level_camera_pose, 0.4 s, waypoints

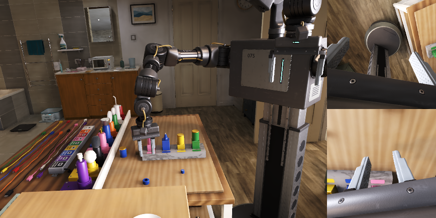R -94 476 905, 1 100 1, -97 1 -25, 41. L 376 147 692, 0 100 0, -80 0 59, 110. Base. Camera 580, -2 30 95, 100 5 0
R476619476501600501403501475041 L594537423500600500420500559110 B500500500

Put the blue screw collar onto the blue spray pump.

R475630456500600500411500455041
